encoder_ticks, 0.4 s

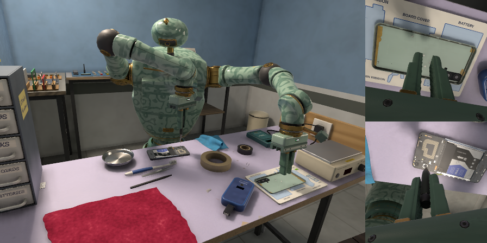R joints 140 2 -110 96 -86 85 -165, 475 42 112, 1 -1 -100, 70 -71 2, 11. L joints 125 36 -123 57 -94 85 15, 707 358 54, 12 2 -99, 40 -92 3, 12. Torso joints 139. Base. Camera 1282 -34 419, -94 9 -34, 8 100 5
3636,2075,796,3144,1074,3011,166,11,3470,2453,648,2700,983,3012,2220,12,139,0,0,2048

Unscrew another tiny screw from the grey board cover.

3639,2076,798,3143,1076,3015,162,0,3470,2453,648,2700,983,3012,2220,12,139,0,0,2048
